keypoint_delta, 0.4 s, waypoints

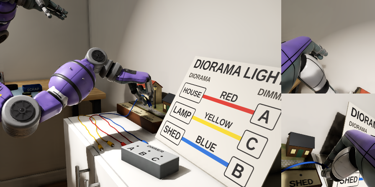R 25 244 987, 39 91 14, 92 -38 -9, 1, tips 14 34 125, 16 56 126, 7 44 63, -10 43 56. L -351 -52 1299, 78 60 -17, -30 13 -94, 96, tips 15 12 123, 21 -106 124, 4 -106 125, -13 -107 122. Base. Camera 1159, 0 22 98, 100 0 0

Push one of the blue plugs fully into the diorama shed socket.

R496504485512484543503490536t502512497i503488496m500499500r500500500 L500500500 B500500500
